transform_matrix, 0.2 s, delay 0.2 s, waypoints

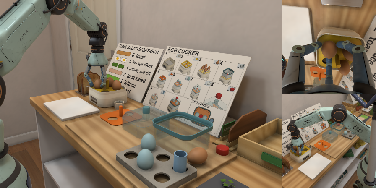R 496 334 88, -3 -1 -100, 90 -43 -3, 46, tips 0 -30 146, 27 16 146, -27 16 147. Base. Camera -43 -716 395, 58 76 -30, 80 -60 0
matrix: 0.428 0.903 -0.035 0.496 0.904 -0.428 -0.007 0.334 -0.021 -0.028 -0.999 0.088; gripper: 0.046; thumb: 0.000 -0.030 0.146; index: 0.027 0.016 0.146; middle: -0.027 0.016 0.147
base: 0.000 0.000 0.000

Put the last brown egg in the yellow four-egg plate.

matrix: 0.428 0.903 -0.035 0.496 0.904 -0.428 -0.007 0.334 -0.021 -0.029 -0.999 0.092; gripper: 0.050; thumb: 0.000 -0.033 0.146; middle: -0.028 0.016 0.147
base: -0.001 0.000 0.000
